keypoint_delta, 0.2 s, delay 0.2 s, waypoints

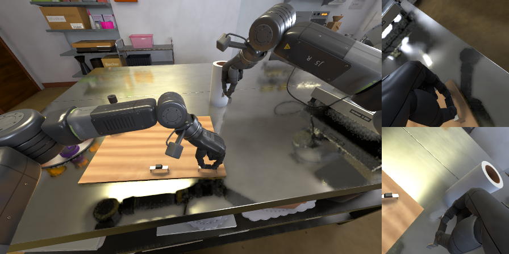R 133 220 460, -1 100 0, -26 0 97, 5, tips 15 33 123, 15 61 125, 7 45 63, -10 43 55, -22 42 51. L 58 367 244, 0 100 0, -100 0 5, 8, tips 15 -29 125, 16 -60 126, 6 -44 74, -10 -40 66, -21 -39 60. Base. Head 0 30. Camera 416, 0 65 76, 100 0 0

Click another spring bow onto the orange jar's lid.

R500500500499500505501500495t501512496i502486495m500500500r500500500l501499501 L493476502506499500491499501t501482494i503515493m500500495r500500495l501499495 B500501500 E500499
